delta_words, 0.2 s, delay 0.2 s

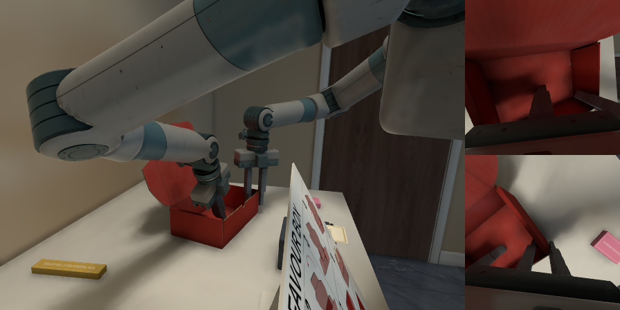R 74 352 859, -2 100 0, 94 1 34, 32. L -24 377 779, 19 90 39, 40 -44 81, 0. Base. Camera 393, 0 23 97, 100 -2 0

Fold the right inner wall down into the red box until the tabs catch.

R right 2 down 1 cw 1 tipright 1 close 16 L down 14 near 1 tipnear 1 B500500500
